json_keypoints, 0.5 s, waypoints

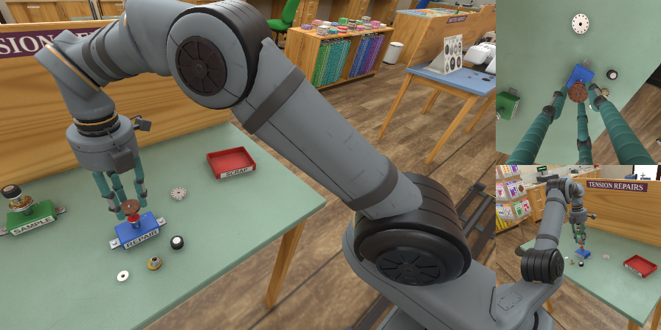R 619 273 972, 0 1 -100, -33 -94 -1, 42. Base. Camera 200 292 1400, 58 -49 -65, -59 -80 7
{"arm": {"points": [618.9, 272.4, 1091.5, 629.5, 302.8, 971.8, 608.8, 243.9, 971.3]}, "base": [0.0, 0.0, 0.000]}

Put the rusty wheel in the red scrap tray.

{"arm": {"points": [619.0, 231.6, 1109.8, 648.8, 242.2, 990.8, 626.5, 192.1, 993.4]}}
